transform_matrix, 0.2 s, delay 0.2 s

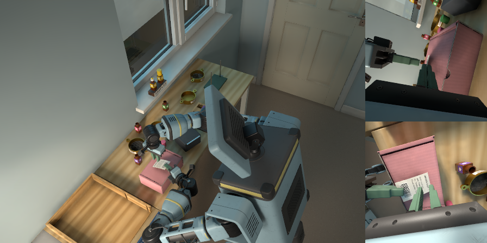R 570 35 984, 0 0 -100, 100 0 0, 16. L 499 43 967, 91 -34 -24, -25 -1 -97, 0. Base. Camera -121 750 2362, 38 -55 -75, -85 -52 -6
right matrix: 0.001 1.000 -0.003 0.570 1.000 -0.001 0.004 0.035 0.004 -0.003 -1.000 0.984; gripper: 0.016
left matrix: -0.327 -0.254 0.910 0.499 -0.940 -0.008 -0.340 0.043 0.093 -0.967 -0.236 0.967; gripper: 0.000
base: 0.000 0.000 0.000

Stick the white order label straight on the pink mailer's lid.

right matrix: 0.002 1.000 -0.004 0.569 1.000 -0.002 0.005 0.036 0.005 -0.004 -1.000 0.948; gripper: 0.000
left matrix: -0.327 -0.255 0.910 0.499 -0.940 -0.007 -0.340 0.042 0.093 -0.967 -0.237 0.951
